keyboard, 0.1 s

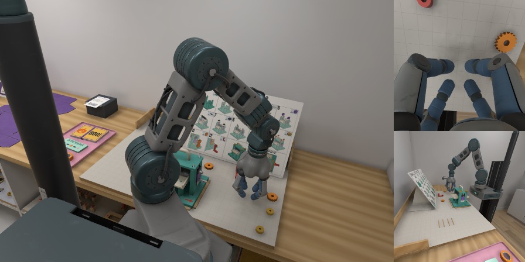R 206 642 676, 0 100 2, 48 2 -88, 30, tips 0 -24 157, 25 0 157, 0 25 158, -25 0 158. Base. Camera 711, 2 52 85, 100 -5 0

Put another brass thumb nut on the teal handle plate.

> d4 r1 s25
